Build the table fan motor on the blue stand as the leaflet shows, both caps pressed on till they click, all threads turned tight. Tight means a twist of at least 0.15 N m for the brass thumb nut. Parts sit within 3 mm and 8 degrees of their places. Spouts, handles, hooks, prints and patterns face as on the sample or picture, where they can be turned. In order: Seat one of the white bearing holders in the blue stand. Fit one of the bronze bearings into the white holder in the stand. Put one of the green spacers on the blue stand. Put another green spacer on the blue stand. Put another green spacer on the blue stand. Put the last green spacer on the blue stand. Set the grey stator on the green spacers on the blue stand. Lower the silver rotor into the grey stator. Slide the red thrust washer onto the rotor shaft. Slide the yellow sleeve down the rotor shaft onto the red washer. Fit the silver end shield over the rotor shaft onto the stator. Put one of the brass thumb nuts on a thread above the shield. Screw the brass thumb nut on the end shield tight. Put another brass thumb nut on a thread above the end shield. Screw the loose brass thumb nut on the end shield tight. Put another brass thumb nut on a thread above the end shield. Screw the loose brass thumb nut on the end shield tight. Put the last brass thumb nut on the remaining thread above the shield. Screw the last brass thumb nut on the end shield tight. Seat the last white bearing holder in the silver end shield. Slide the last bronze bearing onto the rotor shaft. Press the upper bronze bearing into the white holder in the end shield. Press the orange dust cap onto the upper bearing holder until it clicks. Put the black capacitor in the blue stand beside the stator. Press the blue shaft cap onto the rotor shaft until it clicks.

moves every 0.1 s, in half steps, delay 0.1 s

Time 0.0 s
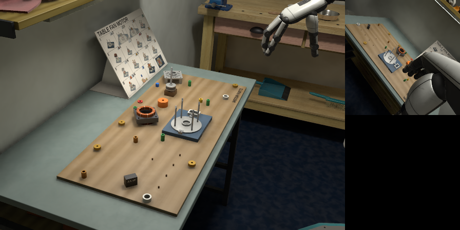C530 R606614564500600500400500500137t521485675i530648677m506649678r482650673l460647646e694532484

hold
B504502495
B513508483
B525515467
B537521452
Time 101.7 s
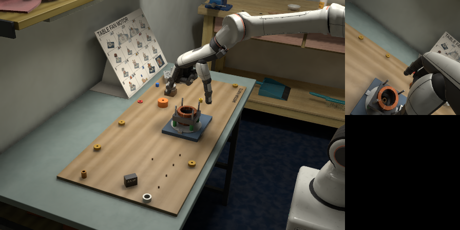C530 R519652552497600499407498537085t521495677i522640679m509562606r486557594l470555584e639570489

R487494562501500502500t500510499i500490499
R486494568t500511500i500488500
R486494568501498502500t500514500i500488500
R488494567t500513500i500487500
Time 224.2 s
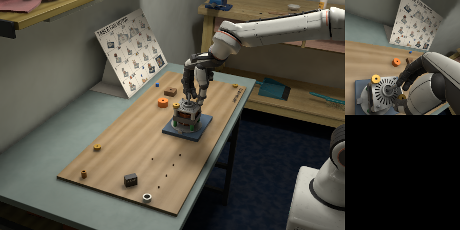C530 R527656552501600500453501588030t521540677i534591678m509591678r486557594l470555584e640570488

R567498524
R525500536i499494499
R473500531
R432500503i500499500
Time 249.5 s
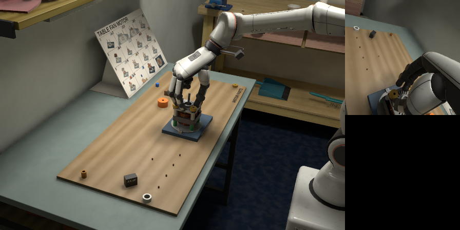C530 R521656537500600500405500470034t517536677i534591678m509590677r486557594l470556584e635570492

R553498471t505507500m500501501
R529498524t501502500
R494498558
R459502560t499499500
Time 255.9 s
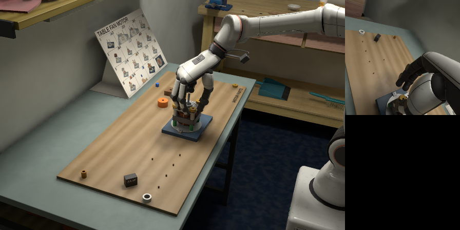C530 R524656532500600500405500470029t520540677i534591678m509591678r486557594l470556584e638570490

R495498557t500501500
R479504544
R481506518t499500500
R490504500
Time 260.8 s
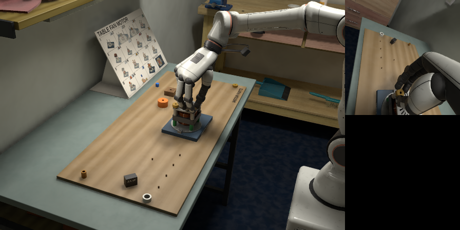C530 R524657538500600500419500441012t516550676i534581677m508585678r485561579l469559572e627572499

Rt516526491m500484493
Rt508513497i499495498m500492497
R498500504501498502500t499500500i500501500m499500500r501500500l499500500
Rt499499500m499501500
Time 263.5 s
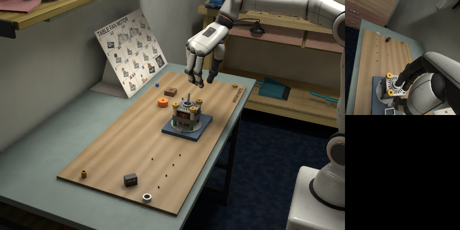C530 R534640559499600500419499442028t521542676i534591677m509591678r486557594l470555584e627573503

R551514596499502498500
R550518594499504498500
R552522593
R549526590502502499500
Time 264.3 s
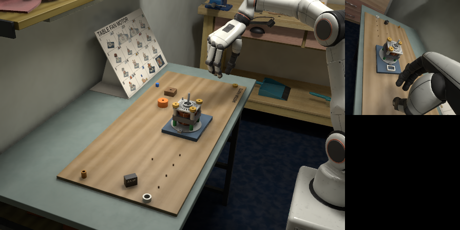C530 R557651602498600499416498446028t521542676i534591677m509591678r486557594l470556584e623583530

R548534588502502499500
R549534590502504499500
R548534588502504499500
R547536586
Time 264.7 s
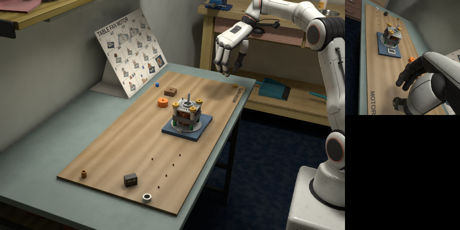C530 R566657619498600499415498448028t521542676i534591677m509591678r486557594l470556584e624590541

R542534578503502501500
R537532572503504501500
R529524553
R518516534
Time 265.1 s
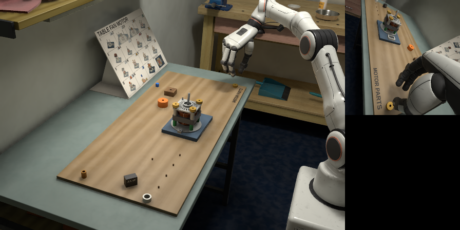C530 R575665636498600499414497450028t521542676i534591677m509591678r486557594l470556584e625605556

R509504516502500499500
hold
hold
hold
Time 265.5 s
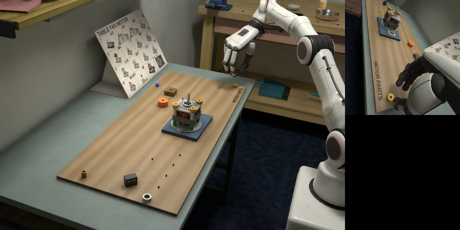C530 R577666640498600499414498450028t521542676i534591677m509591678r486557594l470556584e626611561

hold
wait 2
R499496496
hold
hold
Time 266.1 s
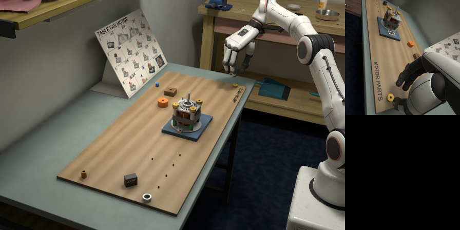C530 R577666639498600499414498450028t521542676i534591677m509591678r486557594l470556584e625610561

hold
R501514497
R501532497
R501548497
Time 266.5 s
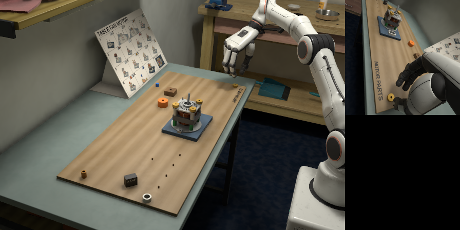C530 R576668639498600499414498450028t521542676i534591677m509591678r486557594l470556584e625610560

R502554499t500501500i499499500m500498500
R502546499t500504500i499497500m500495500
R502532499
R501514497i500497500m500495500
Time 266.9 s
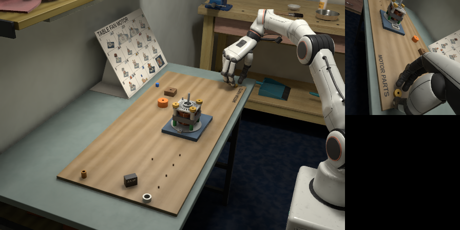C530 R577679639498600499414498450023t521544676i533589677m509588678r486557594l470556584e625610561

Rt500503500i500497500m500495500
Rm500495500
Rt500503500i500497500m500495500
Rt500498500i500497500m500501500
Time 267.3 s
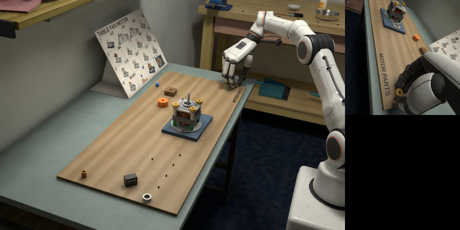C530 R576680639498600499414498450017t521546677i533586678m509583678r486557594l470556584e625610560

Ri500496500
Rt500503499i500501500m500497499
Rt501510498i500500499m500494498r500500497l500500498
Rr500500496l501501496
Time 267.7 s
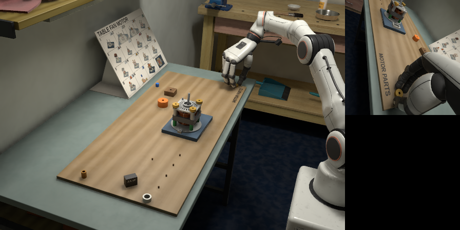C530 R577680639498600499414498450016t522546676i534585678m509582678r486557594l470556584e625610560

Rt500506499m500497499r500500496
Ri499497500m500496499r500500496l501501496
Rt499507498r500500496l501501497
Rt500508498i499496499m499495498r500500496l501501497
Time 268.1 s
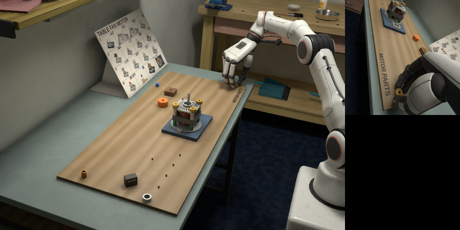C530 R576680639498600499414498450015t522547677i533585678m509582678r486557589l470557580e625610560

Rt500509498r500501496l500501497
Rr500501496l500501497
Rm500495498r500501496l500501497
hold
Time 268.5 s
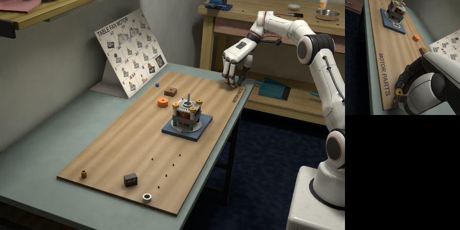C530 R577680639498600499414498450014t522548677i533585678m509582678r486558583l470558575e625610560

Rt499508498i500497499r499501497l500501497
hold
R501496497
R498486494r500502499
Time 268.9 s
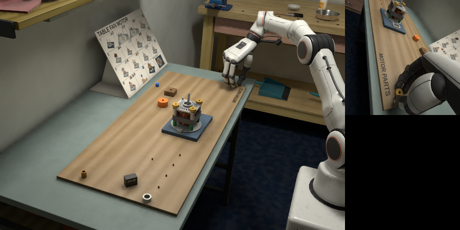C530 R577680639498600499414498450015t522548677i534585677m509582678r486559581l469559573e625610560

R496476491
R488472482
R480474470
R464470452t500509497r499501499
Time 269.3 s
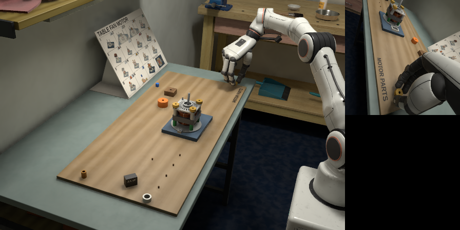C530 R574676637498600499414498450015t522547677i534585677m509582678r486560580l469559572e625608559

R451466432500502500500t500510497m500494497
R440464420t500511497i499497499
R437466415500502500500t500512497i499496499m500493497
R436468413
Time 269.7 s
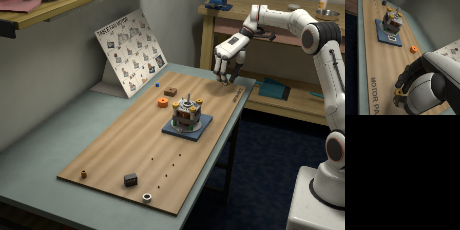C530 R563670622499600499413499451014t522548676i533585677m509582678r485561580l469559572e623596548

R436470413
R436470413499502503500m499493497
R434470412
R435470409500502500500
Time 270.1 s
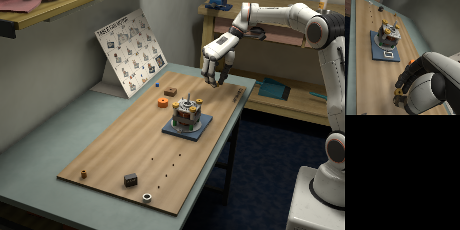C530 R549664603498600500412498452014t522548677i533585678m509582678r485561580l469559572e620586534

R434472412
R436474413
R434474412499502503500
R434474412
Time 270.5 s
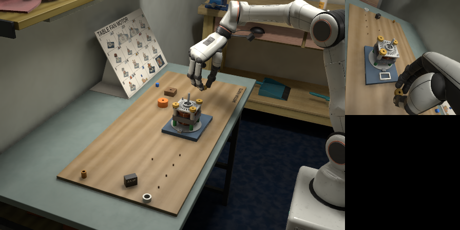C530 R532658582499600500412499453014t522548677i533585678m509582678r485561580l469559572e619579519

R436474413
R439478418498502501500
R446480425
R459484443
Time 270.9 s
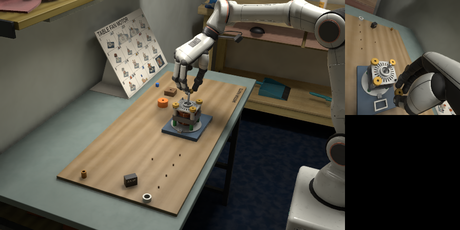C530 R521654566500600500411500454014t522548677i533585678m509582678r485561580l469559572e618577513

R472488463
R488492482
hold
hold
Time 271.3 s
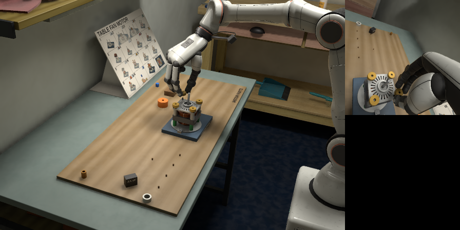C530 R515652559499600500411499454014t522548677i533585678m509582678r485561580l469559572e618576509

R501498502499500503500
hold
hold
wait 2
R504500499
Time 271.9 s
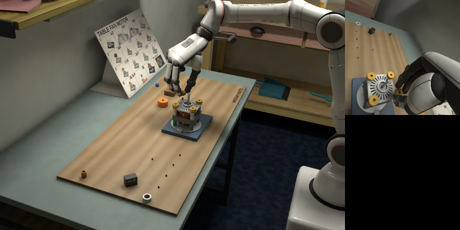C530 R515652559498600499411498454014t522548677i533585678m509582678r485561580l469559572e618576509

hold
hold
hold
R500506500501502497500
R500514500499502496500
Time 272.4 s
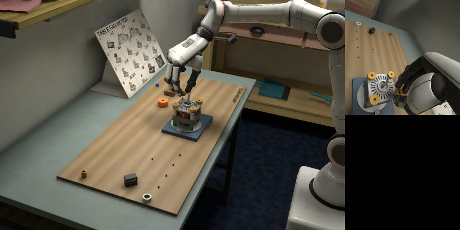C530 R515652559498600499411498454014t522548677i533585678m509582678r485561580l469559572e618576509

R500516500
R503512501502500499500
R503506501
Rt499511497
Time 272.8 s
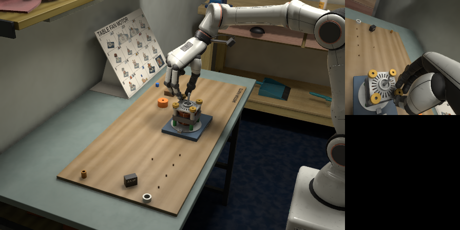C530 R515655559501600500411500455014t522548677i533585678m509582678r485561580l469559572e617576510

hold
Rt498507498i500497499m500495498
Rt499505498i500498499m500496498
R502500499t500502500i500499500m500499500
Rt500499500i500501500m500501500
hold
Rt500499500i500502500m500502500
Rt500498500i500503500m500503500
Rt500495500i500506500m500508500r500499502l500499502
Rm500509500r500500505
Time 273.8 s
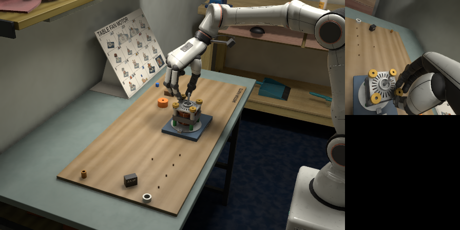C530 R515656559500600500411500455020t522545677i534588678m509585678r485561580l469559572e617576510

Ri500502500m500505500r500498505l501497507
Rr500497509l501499504
Rr500498507l501498508
Rr500501505
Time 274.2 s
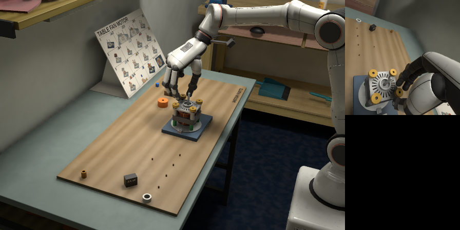C530 R515656559501600500411500455029t522542677i534591678m509591678r486558588l469557578e617576510

Rr500500503l501499505
Rr500500502
Rr500499502l501500502
R498500501r500499502
R479500512
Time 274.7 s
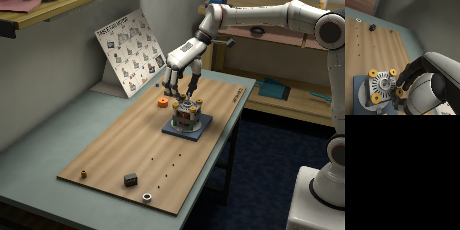C530 R515656559500600500411500455029t522541677i534591678m509591678r486558593l470556584e617576510

R467498515499500503500
R493498478t499500500
R526498443501500502500
R540496470
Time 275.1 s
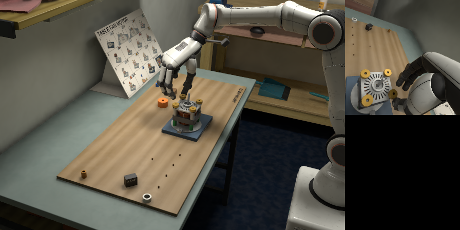C530 R511656560500600499411500455030t519540677i534591678m509591678r486557594l470556585e615577511

R530498526t507507499
R505500567t502503500
R479500565t501501500
R466500525
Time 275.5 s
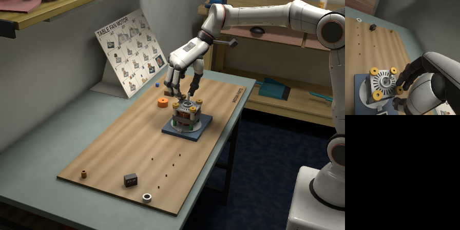C530 R516655562499600500411499455030t522542677i535595678m509592678r486557594l470556585e617577511

R470500474i499496500
R500496432i500499500
R530496424
R539496468
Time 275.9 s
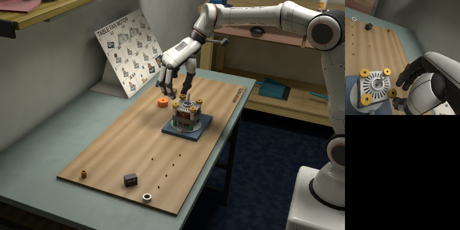C530 R511656560500600500411500455029t518540677i534591678m509591678r486557594l470556585e615577511

R530498526t505506499
R505500567
R478500566t500501500
R466500525t499500500
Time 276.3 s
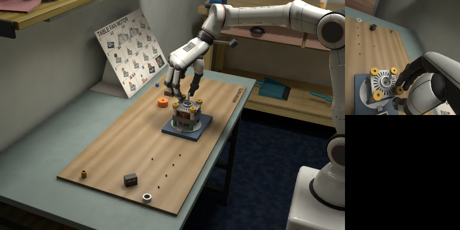C530 R516655562499600500411499455030t522542677i535594679m509592678r486557594l470556585e617577511

R472500473i499497500
R499496431i499500500
R530496424
R540496470
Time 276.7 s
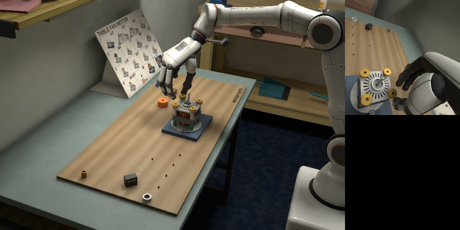C530 R511656560500600500411500455029t518541677i534591678m509591678r486557594l470556585e615577511

R528498527t507506499
R502500567t502502500
R479500565
R466500525
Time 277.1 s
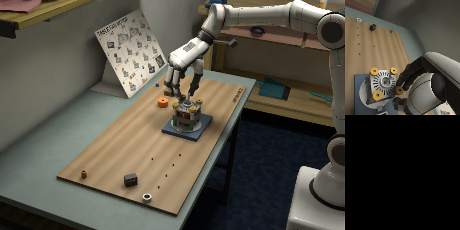C530 R516655562499600500411499455030t522542676i534594679m509592678r486557594l470556585e617577511

R470500474
R497496432
R530496424
R542496469
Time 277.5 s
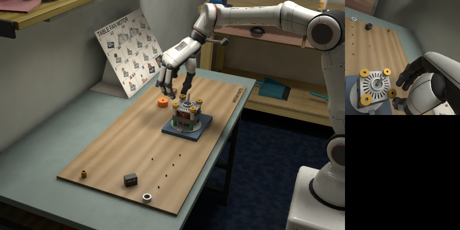C530 R512656558500600500411500455033t516538677i533591678m509591678r486557594l470556585e617576508

R530500526t506507499
R504500565
R479500565t500500499
R466500525t500499500
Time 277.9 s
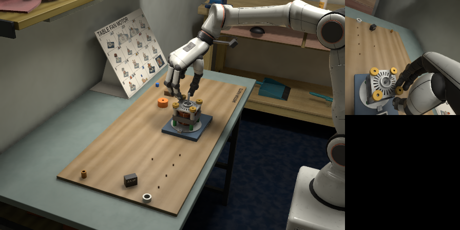C530 R516655562499600500411499455030t522542677i534594679m509592678r486557594l470556585e617577511

R470500474i500496499
R498496433i500499500
R530496424
R540496470
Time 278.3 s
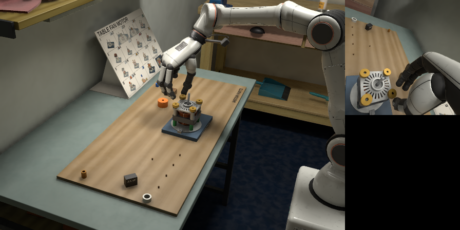C530 R511656560500600500411500455030t519540677i533591678m509591678r486557594l470556585e615577511

R530500526t506506499
R505500567t501502500
R478500566
R466500528
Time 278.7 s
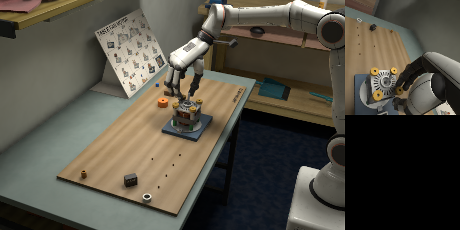C530 R515655563499600500411499455031t522542677i534595679m509592678r486557594l470556585e615578513

R470500474
R499496431
R530496424
R540496470
